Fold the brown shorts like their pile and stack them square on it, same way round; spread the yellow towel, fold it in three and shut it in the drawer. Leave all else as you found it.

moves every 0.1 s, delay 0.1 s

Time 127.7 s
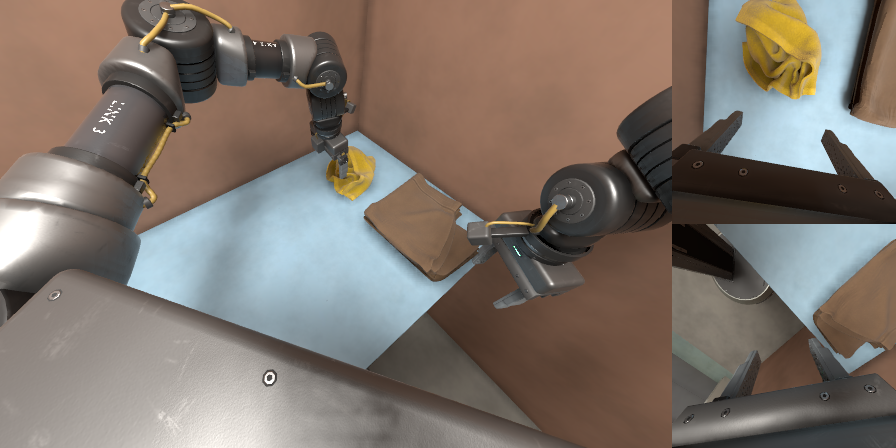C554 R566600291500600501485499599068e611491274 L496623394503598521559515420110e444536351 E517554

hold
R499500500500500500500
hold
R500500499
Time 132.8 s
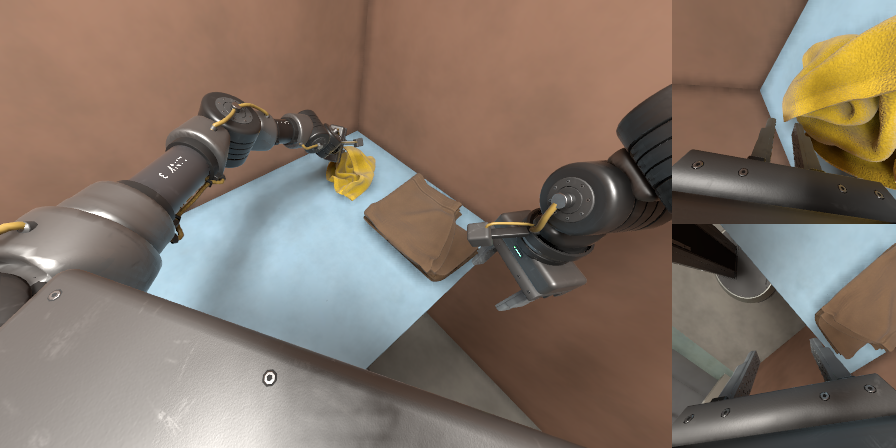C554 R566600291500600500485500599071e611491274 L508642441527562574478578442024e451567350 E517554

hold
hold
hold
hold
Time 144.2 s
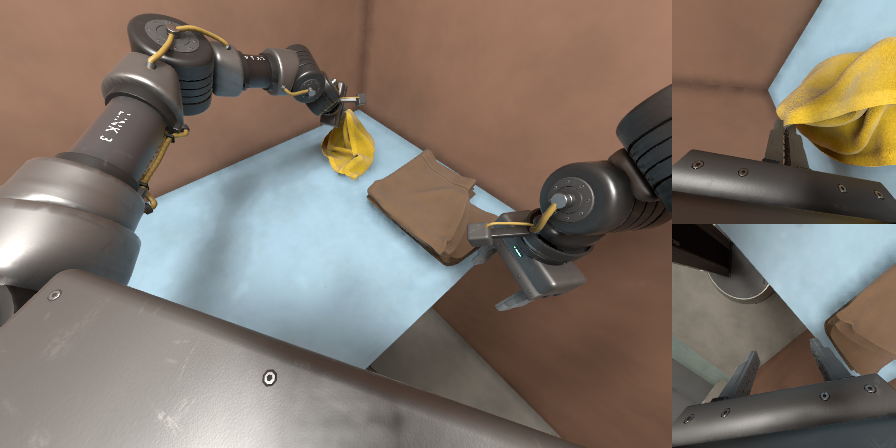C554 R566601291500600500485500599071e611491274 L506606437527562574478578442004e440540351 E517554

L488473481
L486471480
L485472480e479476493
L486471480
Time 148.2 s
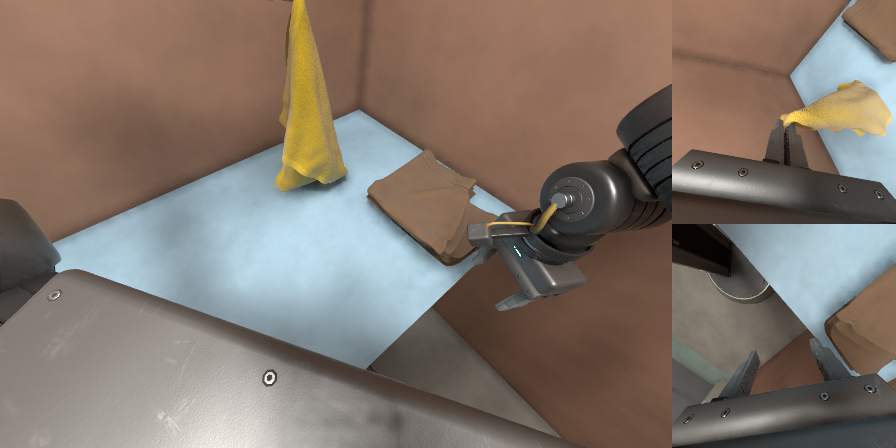C554 R566601291500600500485500599071e611491274 L482526381522564574482577439004e408483315 E517554

R500488500e499488500 L500488499e500488500
R500483499e499482501 L500482499e500482500
R500479499e500479500 L500478499e500479500
R500474500e500475498 L500473500e501476499
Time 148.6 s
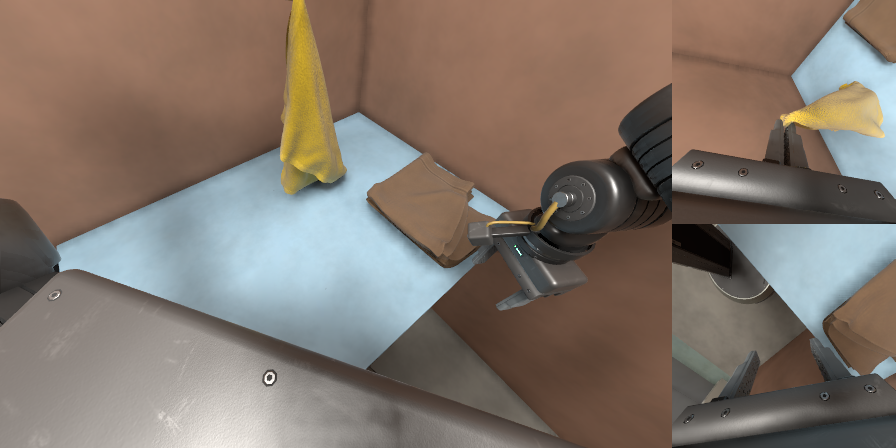C554 R566600291500600500485500599071e611490274 L482526381522564574482577439004e408483315 E517554

R500471500e501474496 L500471499e501476498
R500474500e501476497 L500474499e500477499
R500477499e500478499 L500477499e500478500
R500480500e499479502 L500480500e500479501
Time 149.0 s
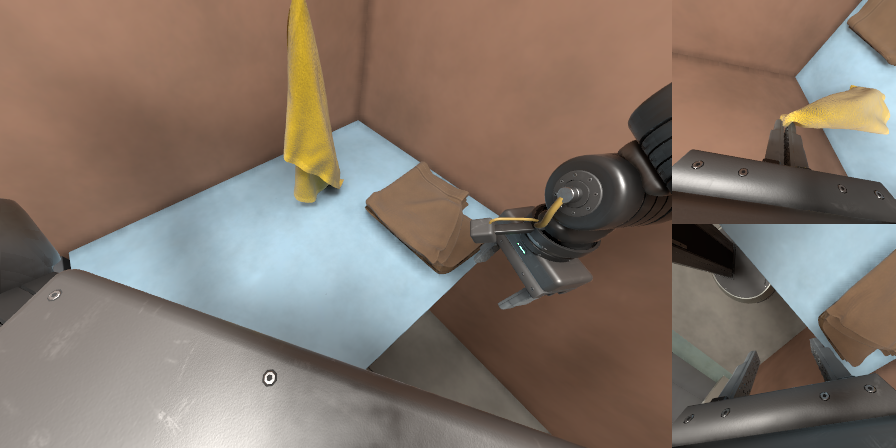C554 R566598291500600500485500599071e611490272 L482524381522564574482577439004e408483315 E517554

R500479500e499478501 L500479501e500478500
R500478500e500478500 L499478501e500478500
R500477500e500478499 L500476500e500478499
R500478500e500479500 L500477499e500478500
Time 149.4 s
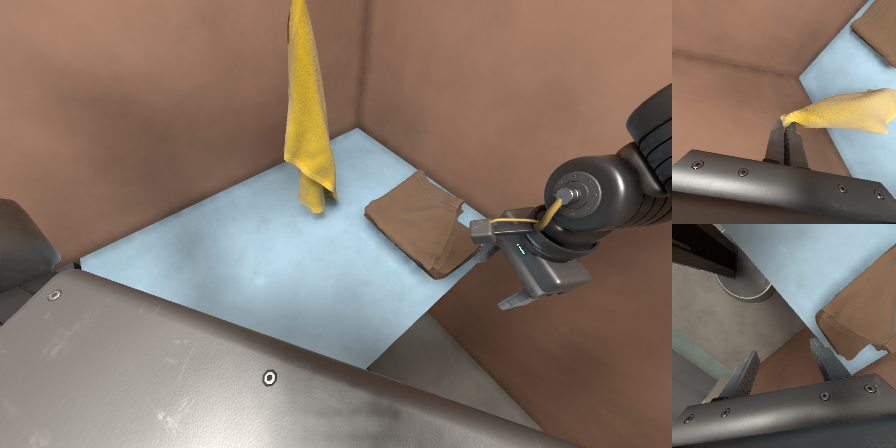C554 R566599291500600500485500599071e611490272 L482524381522564574482577439004e408483315 E517554

R500480499e500480502 L500480499e500479500
R500479500e500479501 L500479500e500478501
R500478500e500478500 L500478500e500478500
R500478500e500478500 L500478500e500478500
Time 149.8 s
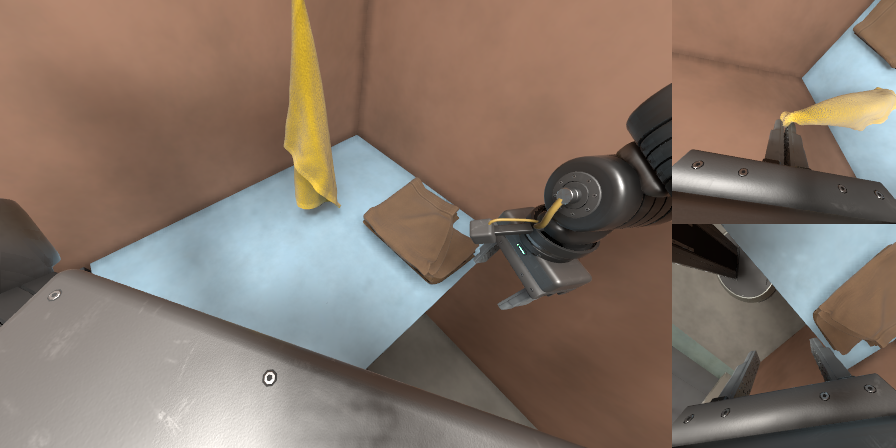C554 R566599291500600500485500599071e611490273 L482524381522564574482577439004e408483315 E517554

R500477499e500478500 L500477499e500478500
R500477499e500477500 L500477499e500477500
R500478500e499477501 L500477499e500477500
R500478500e499477500 L500477500e500477500
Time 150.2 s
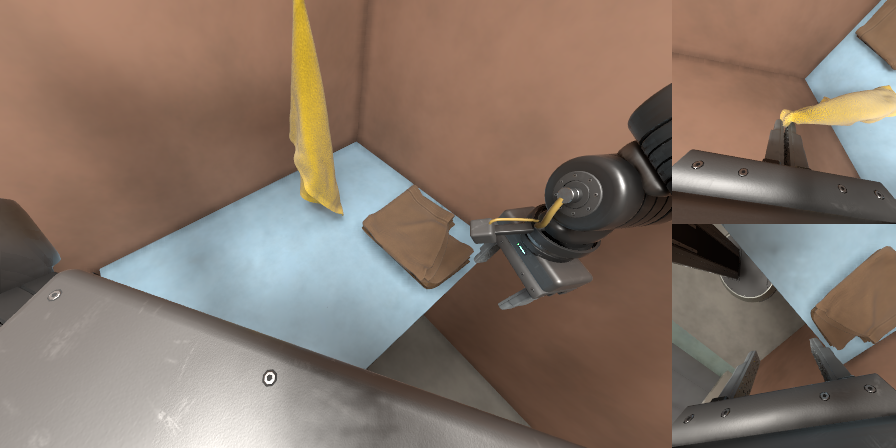C554 R566599291500600500485500599071e611490273 L482524381522564574482577439004e408483315 E517554

R500478500e500478501 L500478500e500478500
R500480500e500480502 L500481500e500479501
R500484500e499482505 L500484500e500480502
R500490500e499488504 L500489500e500486502
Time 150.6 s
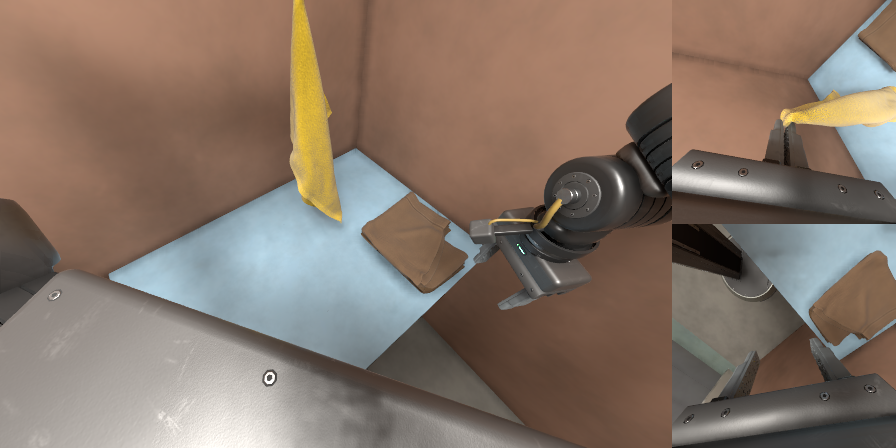C554 R566599291500600500485500599071e611490273 L482525381522564574482577439004e408483315 E517554

R500495500e500494502
hold
hold
hold
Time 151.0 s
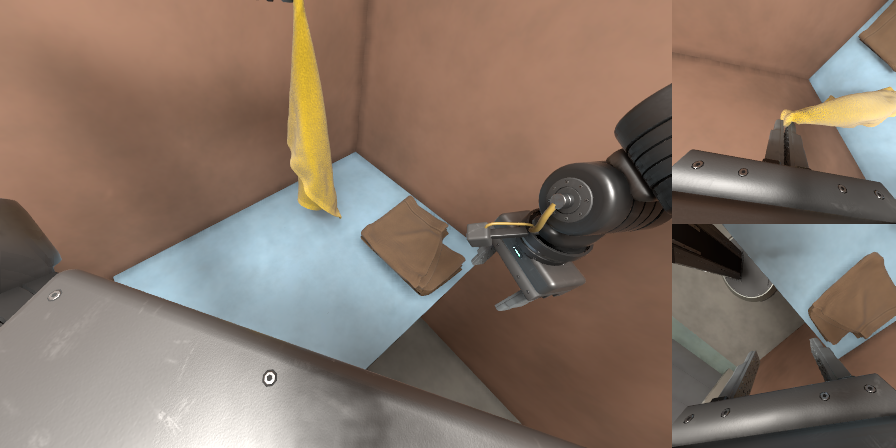C554 R566601291500600500485500599071e611491274 L482526381522564574482577439004e408483316 E517554

R500499499
hold
hold
E500486
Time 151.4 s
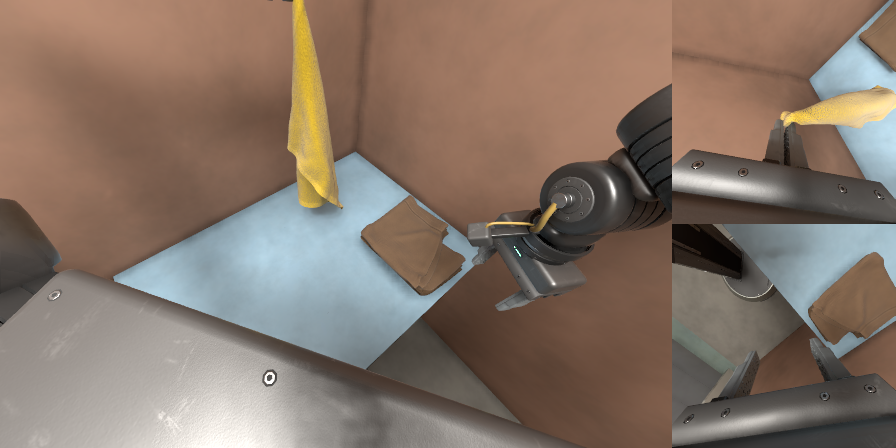C554 R566600291500600500485500599071e611491274 L482526381522564574482577439004e408483316 E517554

E500460
E500432
E500416
L500499499 E500423
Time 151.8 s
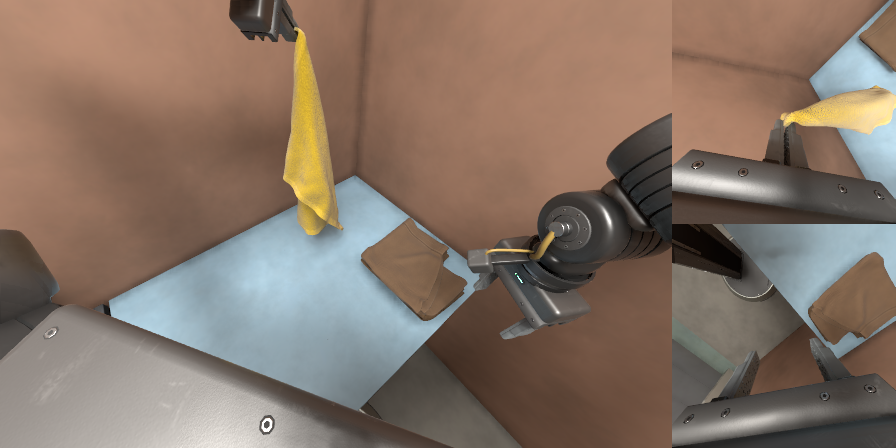C547 R566603289500600500485500599071e611493272 L482528380522564574482577439004e408486314 E517547

E500449
hold
hold
hold
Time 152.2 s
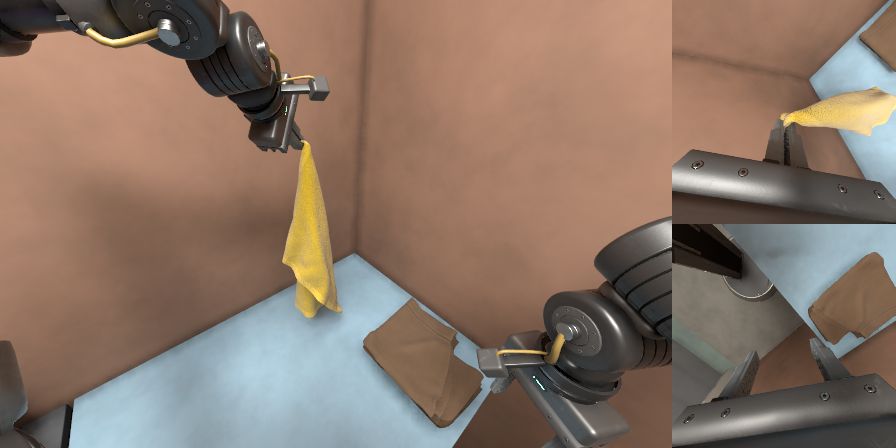C532 R566608287500600500485500599071e611498270 L482533377522564574482577439004e408491312 E517532

hold
hold
hold
hold
